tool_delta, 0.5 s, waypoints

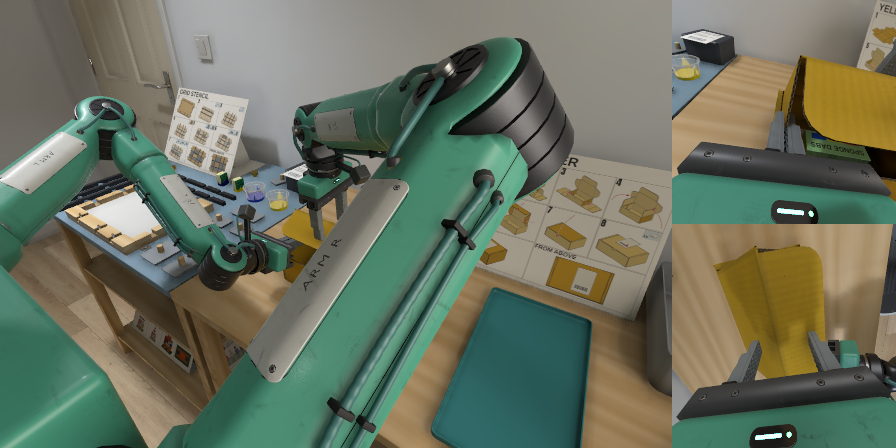R -19 386 616, 5 100 6, -60 8 -80, 64. L -98 467 680, 57 27 78, 81 -2 -59, 2. Base. Camera 562, -1 53 85, 100 2 0

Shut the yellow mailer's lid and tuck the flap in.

R500477532485500499499 L501500500500499500498 B500500500
